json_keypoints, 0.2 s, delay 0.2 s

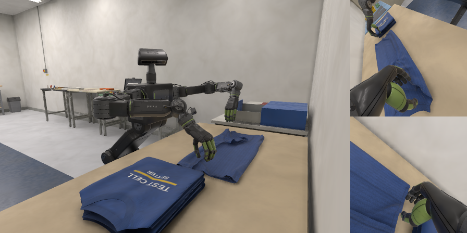R 543 -312 876, 6 0 -100, 100 0 6, 32, tips 15 23 124, 21 70 125, 4 70 125, -13 71 121, -27 73 109. L 458 280 914, 1 22 -98, 2 98 22, 50, tips 15 -14 125, 21 -79 125, 4 -79 126, -13 -79 121, -27 -82 109. Base. Camera 856 -1020 1202, -53 82 -21, 84 54 0
{"right": {"points": [535.9, -312.7, 995.9, 516.8, -312.2, 874.6, 568.6, -312.2, 877.6], "thumb": [15.0, 23.2, 124.3], "index": [21.3, 70.1, 124.9], "middle": [3.9, 70.3, 125.5], "ring": [-12.6, 70.7, 121.3], "little": [-27.5, 72.9, 109.4]}, "left": {"points": [455.8, 253.7, 1031.4, 458.4, 314.2, 922.0, 456.7, 246.0, 906.6], "thumb": [14.9, -14.3, 124.8], "index": [20.9, -79.2, 125.3], "middle": [3.6, -79.2, 125.7], "ring": [-12.5, -79.5, 121.3], "little": [-27.4, -81.7, 109.4]}, "base": [0.0, 0.0, 0.000]}

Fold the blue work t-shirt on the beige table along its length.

{"right": {"points": [535.8, -312.9, 995.9, 516.6, -312.3, 874.6, 568.7, -312.3, 877.6], "thumb": [15.0, 22.5, 124.3], "index": [21.3, 70.0, 124.9], "middle": [3.9, 71.0, 125.5], "ring": [-12.9, 70.2, 121.7], "little": [-28.1, 72.5, 109.1]}, "left": {"points": [456.0, 252.8, 1031.1, 456.0, 312.8, 921.5, 455.7, 244.3, 906.4], "thumb": [14.9, -14.4, 124.8], "index": [20.9, -79.4, 125.3], "middle": [3.6, -79.3, 125.7], "ring": [-12.5, -79.6, 121.3], "little": [-27.1, -81.3, 109.3]}}
